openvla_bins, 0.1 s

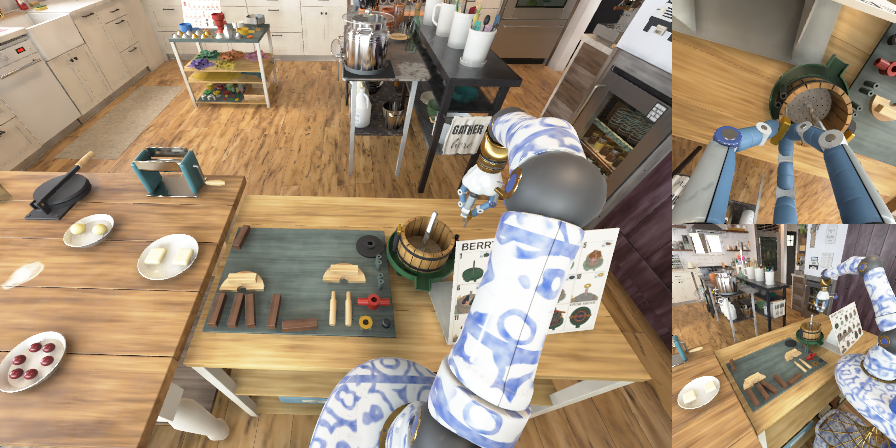R 361 -33 780, 0 68 73, -99 -12 11, 3, tips 0 -14 146, 6 5 144, -4 5 144. Base. Camera 796, 0 -68 -74

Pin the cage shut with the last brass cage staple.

128 134 135 128 129 128 50 128 128 128 128 128 128 128 128 128 128 128 128
